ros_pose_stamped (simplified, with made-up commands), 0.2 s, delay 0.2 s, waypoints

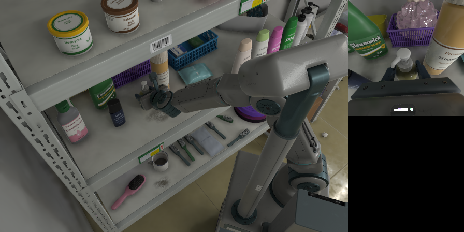R 193 626 58, 49 69 -53, 82 -57 1, 52. Camera -460 243 898, 56 22 -80, 33 -94 -3
pose: {position: {x: 0.1934, y: 0.6255, z: 0.0583}, orientation: {x: -0.775, y: -0.405, z: -0.432, w: 0.222}}
gripper: {position: 0.0524}

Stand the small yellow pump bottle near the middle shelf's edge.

pose: {position: {x: 0.1947, y: 0.6281, z: 0.0423}, orientation: {x: -0.776, y: -0.403, z: -0.431, w: 0.223}}
gripper: {position: 0.0654}
